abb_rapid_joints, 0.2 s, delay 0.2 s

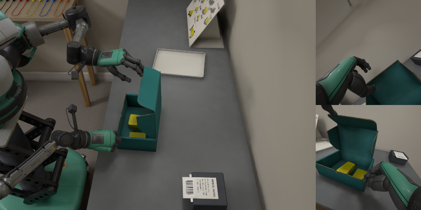R joints 73 74 -68 129 50 -44 78, 515 -144 82, 18 50 -85, 98 -6 17, 0, tips 16 62 115, 26 47 123, 5 42 119, -10 42 59, -22 41 53. L joints 108 29 -81 112 24 -81 75, 595 -12 281, 67 -2 -74, -73 12 -67, 48, tips 15 -16 124, 24 -79 126, 6 -78 126, -10 -41 65, -22 -39 58. Torso joints 202. Base. Camera 703 -790 973, -2 68 -73, 100 2 -1
T_ROB_R: MoveAbsJ [72.8,74.0,-67.7,129.1,49.6,-44.3,78.4], vmax, fine, tool0;
T_ROB_R: g_MoveTo 0.0;
T_ROB_R: Set_thumb [15.7,62.3,115.2];
T_ROB_R: Set_index [26.3,47.3,123.3];
T_ROB_R: Set_middle [4.6,42.4,118.9];
T_ROB_R: Set_ring [-10.0,42.1,58.9];
T_ROB_R: Set_little [-21.5,40.6,53.4];
T_ROB_L: MoveAbsJ [108.2,29.0,-81.2,111.5,24.1,-81.0,74.8], vmax, fine, tool0;
T_ROB_L: g_MoveTo 47.5;
T_ROB_L: Set_thumb [15.4,-15.8,124.1];
T_ROB_L: Set_index [23.8,-78.7,125.6];
T_ROB_L: Set_middle [6.1,-78.0,125.6];
T_ROB_L: Set_ring [-9.9,-40.7,65.1];
T_ROB_L: Set_little [-21.8,-39.5,57.9];
Set_torso [202.2];
Set_base [0.0,0.0,0.0];

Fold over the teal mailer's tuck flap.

T_ROB_R: MoveAbsJ [72.5,73.5,-68.2,128.5,49.4,-44.8,78.2], vmax, fine, tool0;
T_ROB_R: Set_thumb [17.2,68.4,111.9];
T_ROB_R: Set_index [20.0,37.3,119.2];
T_ROB_R: Set_middle [5.1,39.5,118.1];
T_ROB_R: Set_ring [-10.0,43.3,56.3];
T_ROB_R: Set_little [-21.6,41.8,50.9];
T_ROB_L: MoveAbsJ [113.0,19.7,-74.5,88.3,48.0,-82.2,56.1], vmax, fine, tool0;
T_ROB_L: g_MoveTo 47.9;
T_ROB_L: Set_thumb [15.5,-15.2,124.5];
T_ROB_L: Set_index [23.7,-78.6,125.6];
T_ROB_L: Set_middle [6.2,-78.1,125.6];
T_ROB_L: Set_ring [-10.0,-40.8,65.8];
T_ROB_L: Set_little [-20.9,-39.6,59.5];
Set_base [0.0,0.1,0.0];
